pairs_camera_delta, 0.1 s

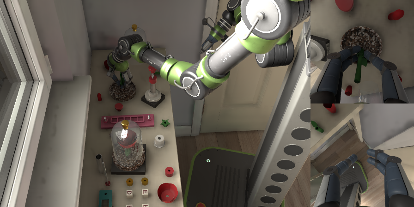R 220 -246 1528, -37 44 82, 52 -63 58, 22, tips 0 -20 145, 12 19 147, -12 19 147. L -144 -85 1439, 4 68 73, -89 -30 33, 6, tips 0 11 145, 12 -12 146, -12 -12 147. Base. Camera 1795, -1 -67 -74

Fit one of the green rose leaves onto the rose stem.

R: position x=+0 y=+0 z=+0 grip=+1 thumb thumb_x=+0 thumb_y=+0 thumb_z=+0 index index_x=+0 index_y=+0 index_z=+0 middle middle_x=+0 middle_y=+0 middle_z=+0 | L: position x=+0 y=+0 z=+0 grip=+5 thumb thumb_x=+0 thumb_y=+3 thumb_z=+0 index index_x=+0 index_y=-3 index_z=+0 middle middle_x=+0 middle_y=-3 middle_z=+0 | base forward=+0 left=+0 turn_left=+0.0
